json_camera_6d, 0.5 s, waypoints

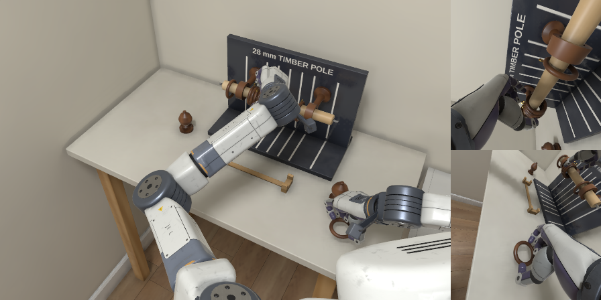R 278 188 971, 2 70 71, -51 -60 61, 32, tips 16 15 108, 16 78 108, 6 44 63, -10 42 57, -22 42 51. L 98 -152 1087, -40 12 91, -46 83 -31, 43, tips 15 -7 125, 15 -86 126, 6 -43 74, -10 -40 66, -21 -39 59. Base. Camera 866, -2 -70 -71
{"right": {"position": [0.278, 0.188, 0.971], "rotation": [-0.860, 0.375, -0.346, -0.510, -0.605, 0.612], "gripper": 0.032, "thumb": [0.016, 0.015, 0.108], "index": [0.016, 0.078, 0.108], "middle": [0.006, 0.044, 0.063], "ring": [-0.010, 0.042, 0.057], "little": [-0.022, 0.042, 0.051]}, "left": {"position": [0.098, -0.152, 1.087], "rotation": [0.793, 0.541, 0.278, -0.458, 0.832, -0.313], "gripper": 0.043, "thumb": [0.015, -0.007, 0.125], "index": [0.015, -0.086, 0.126], "middle": [0.006, -0.043, 0.074], "ring": [-0.010, -0.040, 0.066], "little": [-0.021, -0.039, 0.059]}, "base": [0.000, 0.000, 0.000]}

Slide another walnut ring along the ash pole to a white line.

{"right": {"position": [0.278, 0.188, 0.971], "rotation": [-0.860, 0.375, -0.346, -0.510, -0.605, 0.611], "gripper": 0.016, "thumb": [0.016, 0.020, 0.107], "index": [0.017, 0.073, 0.106], "middle": [0.006, 0.044, 0.064], "ring": [-0.010, 0.043, 0.057], "little": [-0.022, 0.042, 0.051]}, "left": {"position": [0.101, -0.143, 1.106], "rotation": [0.792, 0.546, 0.275, -0.461, 0.829, -0.316], "gripper": 0.042, "thumb": [0.015, -0.007, 0.125], "index": [0.015, -0.086, 0.126], "middle": [0.006, -0.043, 0.074], "ring": [-0.010, -0.040, 0.065], "little": [-0.021, -0.039, 0.059]}, "base": [0.000, 0.000, 0.000]}
